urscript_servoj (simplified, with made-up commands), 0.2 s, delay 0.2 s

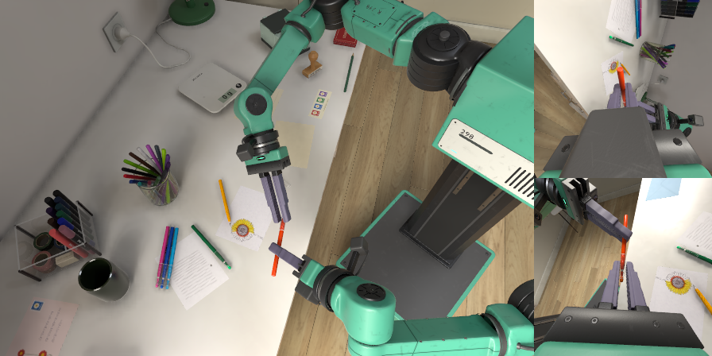R joints 78 99 -100 106 -40 49 -47, 419 -257 127, 36 67 -65, 51 -72 -46, 11. L joints 51 1 -51 59 -94 60 -131, 475 -212 121, -1 -84 -54, 33 -51 79, 7. Torso joints 661. Camera 638 -30 800, -33 -40 -86, -71 70 -5
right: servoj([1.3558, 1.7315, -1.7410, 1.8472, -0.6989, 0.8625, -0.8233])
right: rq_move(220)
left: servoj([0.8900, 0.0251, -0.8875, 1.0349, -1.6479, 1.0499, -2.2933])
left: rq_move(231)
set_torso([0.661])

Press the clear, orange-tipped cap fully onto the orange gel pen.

right: servoj([1.3556, 1.7149, -1.7433, 1.8505, -0.6815, 0.8286, -0.8261])
right: rq_move(255)
left: servoj([0.8843, 0.0103, -0.8967, 1.0385, -1.6406, 1.0572, -2.2971])
left: rq_move(255)
